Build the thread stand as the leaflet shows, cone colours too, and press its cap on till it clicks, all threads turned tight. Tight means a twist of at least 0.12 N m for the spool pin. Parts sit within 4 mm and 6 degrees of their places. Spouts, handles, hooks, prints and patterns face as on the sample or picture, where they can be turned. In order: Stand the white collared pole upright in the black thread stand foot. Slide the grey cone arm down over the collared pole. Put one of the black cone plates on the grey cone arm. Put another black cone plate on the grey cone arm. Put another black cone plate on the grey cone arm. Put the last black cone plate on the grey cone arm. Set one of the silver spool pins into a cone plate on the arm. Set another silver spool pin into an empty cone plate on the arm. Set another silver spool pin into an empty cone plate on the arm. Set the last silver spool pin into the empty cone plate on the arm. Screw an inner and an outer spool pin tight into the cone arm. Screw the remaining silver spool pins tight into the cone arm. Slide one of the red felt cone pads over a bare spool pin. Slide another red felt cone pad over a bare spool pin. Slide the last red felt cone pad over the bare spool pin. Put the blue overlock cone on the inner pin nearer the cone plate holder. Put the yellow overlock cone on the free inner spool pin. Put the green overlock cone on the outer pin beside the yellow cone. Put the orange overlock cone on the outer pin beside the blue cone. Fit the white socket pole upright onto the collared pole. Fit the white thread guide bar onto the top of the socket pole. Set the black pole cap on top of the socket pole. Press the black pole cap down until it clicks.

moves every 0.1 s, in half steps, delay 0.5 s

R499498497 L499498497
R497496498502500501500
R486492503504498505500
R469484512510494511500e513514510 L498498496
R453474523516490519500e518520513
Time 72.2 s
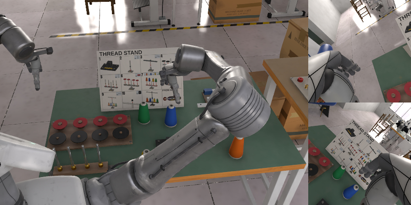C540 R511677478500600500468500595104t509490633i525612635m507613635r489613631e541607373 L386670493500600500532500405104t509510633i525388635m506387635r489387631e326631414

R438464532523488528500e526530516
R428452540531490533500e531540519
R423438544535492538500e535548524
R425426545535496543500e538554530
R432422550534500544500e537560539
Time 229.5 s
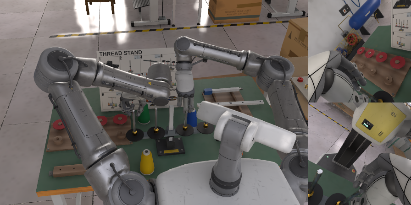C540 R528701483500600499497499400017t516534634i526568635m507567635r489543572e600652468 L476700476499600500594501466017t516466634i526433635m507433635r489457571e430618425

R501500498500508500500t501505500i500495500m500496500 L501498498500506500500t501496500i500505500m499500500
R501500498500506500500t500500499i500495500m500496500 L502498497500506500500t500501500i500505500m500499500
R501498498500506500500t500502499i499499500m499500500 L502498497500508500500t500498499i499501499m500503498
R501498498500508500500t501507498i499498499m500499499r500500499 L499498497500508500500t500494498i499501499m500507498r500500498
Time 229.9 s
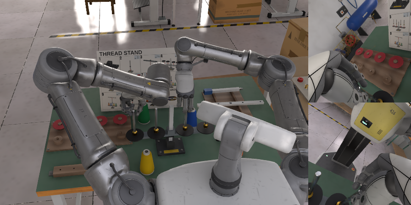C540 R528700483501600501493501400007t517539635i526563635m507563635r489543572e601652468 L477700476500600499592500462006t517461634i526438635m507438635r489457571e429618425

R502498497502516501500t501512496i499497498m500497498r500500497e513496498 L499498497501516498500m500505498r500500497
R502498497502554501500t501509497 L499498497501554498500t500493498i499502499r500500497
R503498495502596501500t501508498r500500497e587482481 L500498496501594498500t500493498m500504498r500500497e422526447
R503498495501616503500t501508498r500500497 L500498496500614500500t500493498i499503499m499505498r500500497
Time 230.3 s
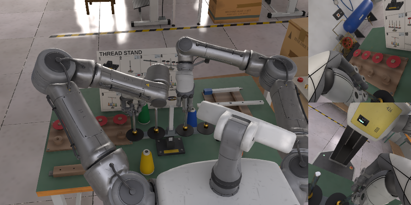C540 R528701483501600500488500401002t517541634i526558636m507560635r489543572e602652468 L477701476500600499590500457003t517460634i526443635m507439636r489457571e427619424

R503498495501618503500t501509497i498495498m500497499r500500497e603458458 L499496494501618498500t500492497r500500497
R502498497501616503500t501511496m500496498r500500497 L498498496501618498500t500491497i499504498m499506497r500500497
R502498497501614503500t501511496r500501497e566426447 L495498497501614498500t500491497r500499497e437530423
R502498497502598504500t501511496i499494498r500501497 L497498498502598497500t500491497m500506497r500499497
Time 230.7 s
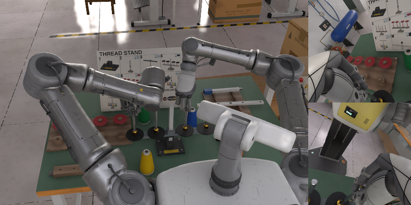C540 R528701483502600501450502413000t517544634i526559635m507559634r489543568e613649465 L476701476500600499567499426001t517458634i525443635m507440635r489457568e418621418

R500498496502582504500t501510496r500501497e508416456 L497496501502582497500t500492497
R500498496502574504500 L497498501499574497500t500492497r500499498
R501498494502572501500e488442474 L499498502499572497500t499492497
R501498494502572501500t501510497r500501499e487472490 L499496502501572498500t499492497i500503499r500498499
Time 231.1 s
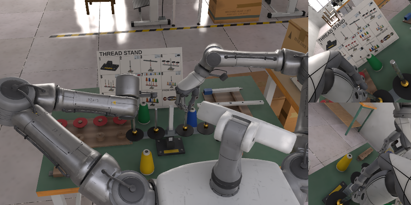C540 R529701483502600500402502482000t518544634i526559635m507559634r489544564e631636455 L476701475498600499487498401000t517457634i525443634m506441635r489456564e401629401

R499498494502574501500 L500496500500572500500t499492497e499530528
R498498496502582501500 L502498501500582500500t499492497e492570544
R497498498502596501500t501510497r499501499 L500498500498598499500t499492497
R497498498502608501500e417478520 L500498500498610499500t499491497
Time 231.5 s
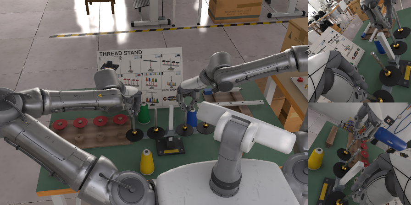C540 R529701482502600500408501538000t518545633i527559635m507559634r489545562e632621447 L475701476499600499435499424000t517457633i525443634m506441635r489455561e399629396

R498498496502616501500 L503496499498616499500t499492498
R498498496503618499500e370462509 L504496500497620501500t498492498
R497498498501618498500 L504498500497620501500t498491497m500506497
R498498499501618498500e367478498 L506498499497620501500t498491497i499502500e581526593
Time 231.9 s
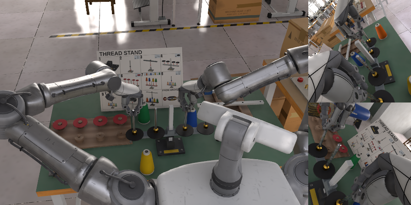C540 R529701482501600499447501585000t518545634i527559635m507559634r489546561e626620449 L475701476499600500403499476000t517457633i525444634m506441635r489454561e398639404

R499498497499620497500 L506500499498620503500t498491497e585512583
R500498496499602497500 L506498499500602504500t498492497
R501498494499554497500 L504498500500556504500t498492497
R503496495499518497500 Lt498492497
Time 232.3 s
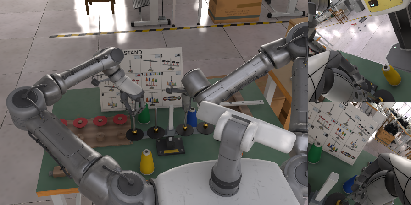C540 R528701482499600500531500595000t518545634i527559635m507559634r488546560e602613451 L475701477501600501419500559000t517458634i525444634m506441635r489454561e409647423

Lt497493498i500501499m500506498
Lt497495498m500505498
Lt497495498
Rt501510496 Lt497496498m500504498
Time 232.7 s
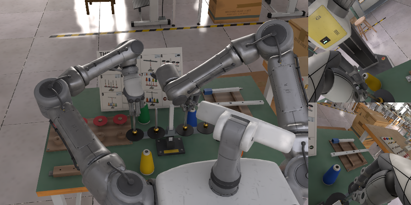C540 R528701482500600501584500555000t518545634i527559635m507559634r488546560e584611450 L476701477501600500474501597000t517457634i525444635m506441635r489454561e421649434

R503498499500504500500t500506497i498496498m500499499r501499502 L503498499500504500500t499498499i499500500m500502499
R505498503500508500500t499498499i499502499m500504500r501499506 L503496499500510500500t500500501i500499500m500499500
R506498501500502500500t498491500i500506500m500508501r501497510 L503496499502502501500t500500501
R506498499500486500500t498490501i500507501m500509502 L504498498502486501500t500501500i500499500m500499500e498494496
R502498497499452502500t498491501i500506501r500499505 L502498497500452500500i500499500m500499500
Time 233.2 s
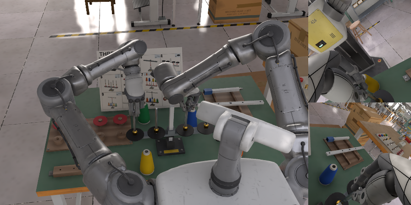C540 R528701482500600500584499554000t518545634i527559635m507558634r488546560e583611450 L476701477500600500475500597000t517458634i525444634m506441635r489454561e422649435

R502498497499414502500t499496500i499503500m500502500 L500498496500414500500t500502499i500498500m500497500
R505498496500396500500t500499500e596506505 L500498496500394500500t499506500i500493500m500493500r500501502e439486443
R505498496500390500500t500501500 L500498496500390500500i500492500r500501505
R505498496499390502500e620528504 L500496496503390499500i500494501m500497500r500503507e435478422
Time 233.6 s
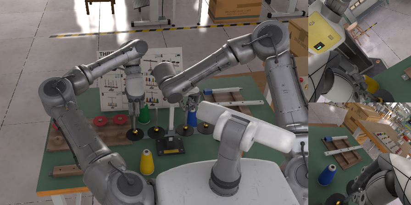C540 R528701482501600500585499553008t517539634i526563635m507564635r490544568e584611450 L476700477500600500477500597002t517459635i525442635m506439635r489454561e422649435

R507500497499390502500 L500498496503390499500r500502507
R507500497501390503500e617544493 L500496496501390498500r500501505e451466416
R506500499499390502500 L500498496501390498500r500500503
R506500499499396502500e578526485 L502498497503396499500r500500502e478454430
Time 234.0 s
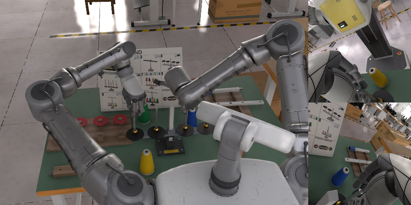C540 R528701482501600500538500592018t516533634i525568635m507567635r489544571e602612451 L476701477499600500424499565011t516463634i525437634m506434635r489454562e410646423

R504500500498406503500e542502481 L502498497504408498500
R504498500498416503500e510478480 L503496495504416498500
R502496504499424502500 L503498495503424499500
R500496504501432503500e505526515 L505498496503430499500
